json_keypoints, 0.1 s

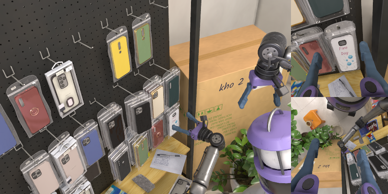R 308 11 706, 0 0 -100, 0 100 0, 100. L 641 225 296, 70 72 0, 72 -70 0, 100. Camera -409 343 1388, 75 4 -66, -1 -100 -7
{"right": {"points": [308.1, 10.4, 826.1, 308.0, -49.5, 706.0, 308.0, 70.5, 706.1]}, "left": {"points": [557.2, 139.6, 295.9, 684.0, 183.5, 296.2, 598.2, 267.3, 296.2]}}

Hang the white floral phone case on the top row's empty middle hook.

{"right": {"points": [308.1, 10.4, 826.0, 308.0, -49.5, 705.9, 308.1, 70.5, 706.1]}, "left": {"points": [565.6, 144.2, 297.9, 692.4, 188.1, 298.1, 606.5, 272.0, 298.3]}}
